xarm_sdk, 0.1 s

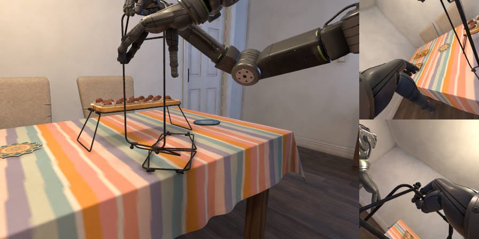R 615 -198 423, 32 75 -58, 23 54 81, 0, tips 12 43 100, 22 42 105, 3 37 104, -10 38 102, -24 43 92. L 551 -62 294, 26 0 -97, -97 0 -26, 81, tips 13 10 103, 18 -89 104, 3 -90 105, -11 -90 102, -24 -88 86. Camera 450 371 286, 10 -97 -22, -99 -10 1
right.set_servo_cartesian([615.2, -198.4, 423.4, 125.7, -0.2, 156.8])
right.set_gripper_position(0)
right.move_thumb(12.1, 43.4, 100.4)
right.move_index(21.9, 42.3, 105.4)
right.move_middle(3.0, 37.4, 103.9)
right.move_ring(-10.5, 38.0, 102.4)
right.move_little(-23.6, 42.9, 91.8)
left.set_servo_cartesian([550.7, -62.2, 293.8, -165.0, -0.2, -90.1])
left.set_gripper_position(850)
left.move_thumb(12.6, 10.3, 103.3)
left.move_index(17.8, -89.0, 104.3)
left.move_middle(3.3, -89.5, 105.2)
left.move_ring(-10.6, -90.1, 102.1)
left.move_little(-23.7, -87.9, 85.7)

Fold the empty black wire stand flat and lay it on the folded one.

right.set_servo_cartesian([610.6, -197.5, 422.6, 130.2, -0.2, 160.2])
right.set_gripper_position(1)
right.move_thumb(8.3, 38.5, 102.8)
right.move_index(21.9, 43.0, 105.3)
right.move_middle(2.8, 38.4, 104.2)
left.set_servo_cartesian([550.5, -62.1, 294.1, -165.0, -0.3, -90.1])
